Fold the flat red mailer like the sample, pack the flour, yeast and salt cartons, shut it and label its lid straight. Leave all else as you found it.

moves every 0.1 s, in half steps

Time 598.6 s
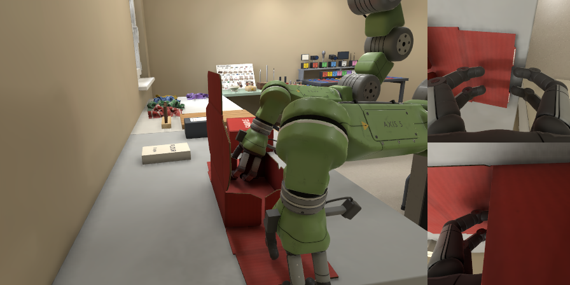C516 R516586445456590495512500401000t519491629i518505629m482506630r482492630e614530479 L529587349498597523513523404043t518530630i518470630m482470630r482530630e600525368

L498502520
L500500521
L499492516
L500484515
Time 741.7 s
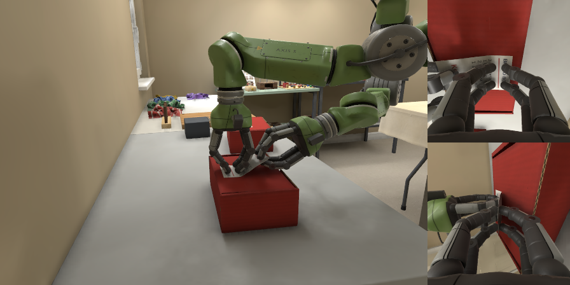C516 R529559413408538490537593504000t519493646i518507647m482507646r482492647e634531480 L510563412498600500400498490008t518512646i518487646m482487646r482511646e585503391

R502494501t500498499i500502499m500502499r500499499 Lm500500501
R504494501t500494500i500506499m500507499r500493499 L507524498t500502501
R508496501t500493501i500508499m500509500r500491500 Lr500503502
R512498502t500494502i500507499m500508501 Lt500503501r500504502
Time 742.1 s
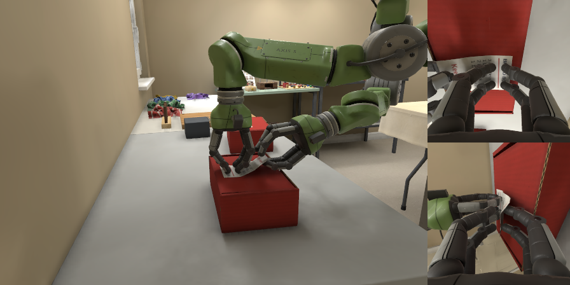C516 R529558413408537490537593504016t519486646i518518648m482514645r482486646e634531480 L510563412498600500400498490008t518512646i518487646m482487646r482511646e585503391

R514498502t500496501i500504498r500496501
R515498505 Lt500503502i500500501
R520500504i500499497 Lt500504502m500501501r500505502
R522500505i500497497 L505524497
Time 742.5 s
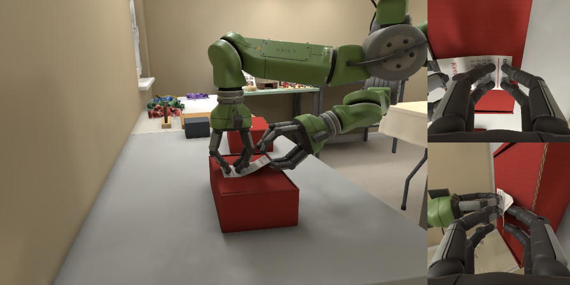C516 R531558413408537489537593504022t519484646i518521648m482517646r482483646e635531481 L510563412499600500400499490008t518511646i518487646m482486646r482511646e585503391

Ri500496497 Li500500501r500506502
Ri500498499 Lt500505502m500501501
Ri500499501 Lr500506502
Li500498501
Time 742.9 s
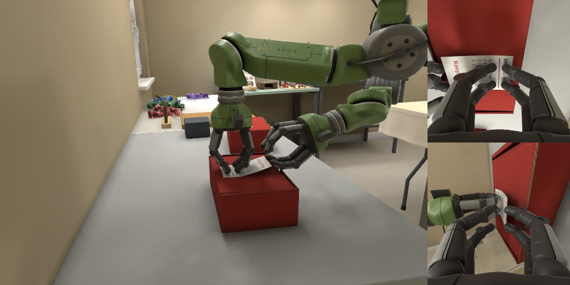C516 R533557414408537490537593504018t519484646i518518646m482517646r482483646e635531482 L510563412498600500400498490008t518513646i518488646m482488646r482513646e585503391

hold
Li500497501
R496502499 Lr500506502
R494504500 Lt501504502r500506503
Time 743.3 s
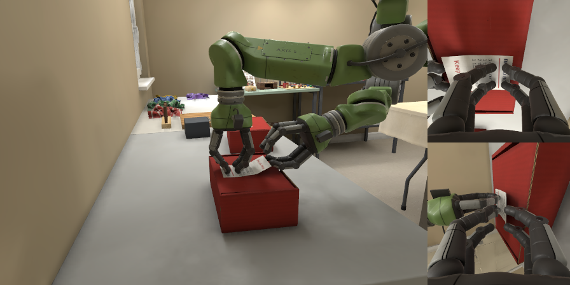C516 R533558414408537490537593504018t519484646i518517646m482517646r482483646e635531482 L510563412498600500400498490008t518513646i518488646m482488646r482513646e585503391

hold
Li500496501m500499501
Lt501505502
hold
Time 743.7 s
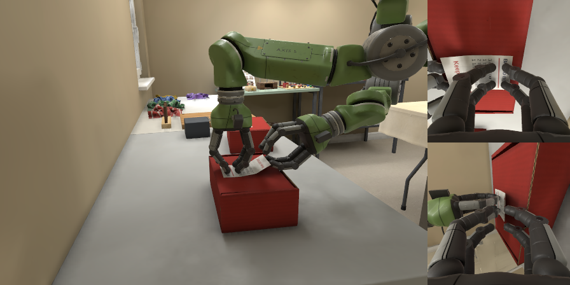C516 R533558414408537490537593504018t519484646i518517646m482517646r482483646e635531482 L510563412498600500400498490009t519513646i518487646m482487646r482512646e585503391

Lr500507503
Lm500499501
Lt500505502
R504500499
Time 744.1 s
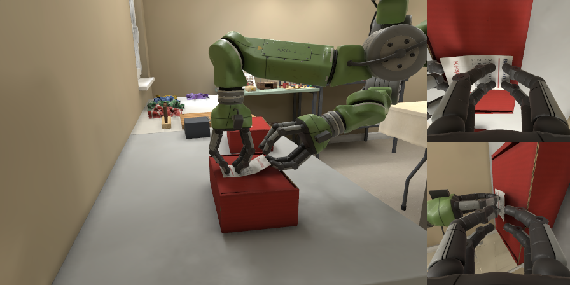C516 R533558414408537490537593504018t519484646i518517646m482517646r482483646e635531482 L510563412498600500400498490010t519513646i518487646m482487647r482512646e585503391

R518500502 L505522497r500508503
R539498504t500494500i500505500m500506500r500494500 L505518497
R556496507t500493500i500506500 L505512497t499505502
R564490523t500495500i500504500 L509510499i500498501
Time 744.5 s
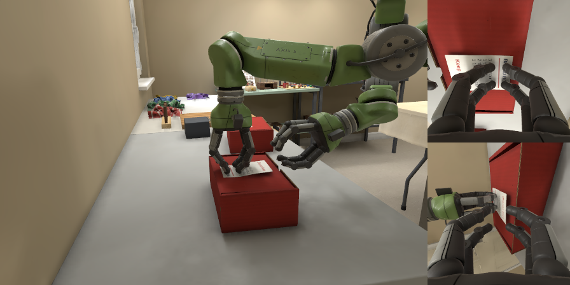C516 R542557415408538490537593504027t519478646i518521646m482521646r482479647e637530487 L510563412499600500401499490012t519514647i518486647m482487647r482512647e585503391

R558484550t500493500i500508500m500508500r500492500 L515508499t499505502r500508503
R540480572501502496500t500489500i500512500m500512500r500488500 L527508500t499504502i500500501r500508503
R521480578503502484500t500485500i500515500m500515500r500485500 L539510502t500502501i500501500
R506480573504502474500 L549512503t500498500i500502499m500500499r500502501
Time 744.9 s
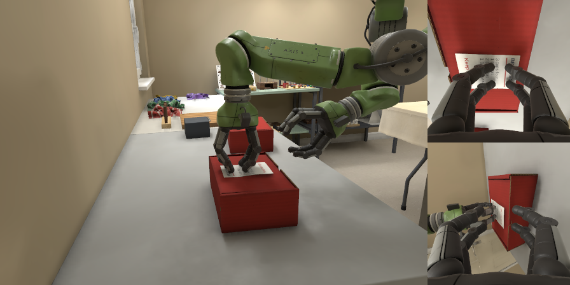C516 R549554430411545491545589504053t519465646i518534646m482534646r482466647e644525500 L515563413498600500401498490017t518518649i518485648m482487647r482523649e589505391

R495482570504500468500 L558514502t500496498r500497500
R486484569505500466500 L558514502t500496498i500501499r500493499
R483484568505502466500 L552514502r500491498
R481484565505502464500e520500431 L540514500r500487497
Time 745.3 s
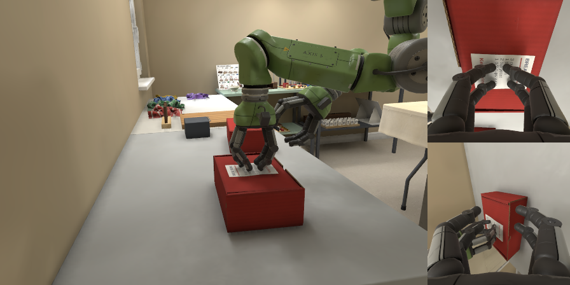C516 R547551445425566493566575506060t519462646i518538646m482538646r482462647e655521495 L524563413497600500401497490010t518514647i518487646m482487646r482525649e598509389

R481484565505500464500e496508425 L526514498t500499500r500485497
R483486560504498468500 L513508498r500484496
R486488550504500474500 L509496499r500484496
R491492535504500482500 L509478490t500506500i500494501m500494501r500492497
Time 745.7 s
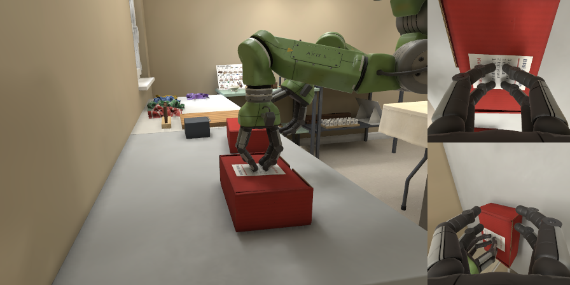C516 R544549456441580494580559508060t519462646i518538646m482538646r482462647e653521481 L526563413499600500401499490010t518513647i518487646m482487646r482509646e599509389

R499496516503500490500 L507452477t500512500i500488501m500488501r500509500
L514444456t500516500i500483500m500484500r500520501
L524454432t500517500i500482500m500482500r500524501
R503498499 L529468417t500514500i500485500m500485500r500520501
